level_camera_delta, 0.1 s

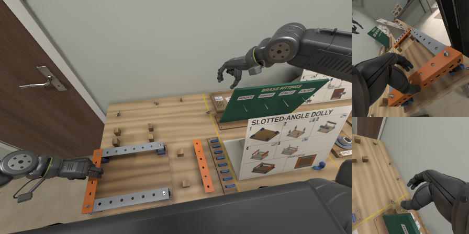R 193 334 399, 0 100 0, -63 0 78, 40, tips 12 13 104, 20 66 106, 5 66 105, -8 34 55, -18 32 50. L -320 540 108, 7 100 1, -98 7 -16, 48, tips 13 -9 105, 20 -69 105, 6 -69 105, -9 -34 53, -18 -33 47. Base. Head -9 54. Camera 644, 0 81 58, 100 0 0

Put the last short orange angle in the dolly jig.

R500500499500500500501t500500500i500500500r500500500l501500500 L529473509500501501502t500501500i500499500m500499500r500500502l501500501 B500500500
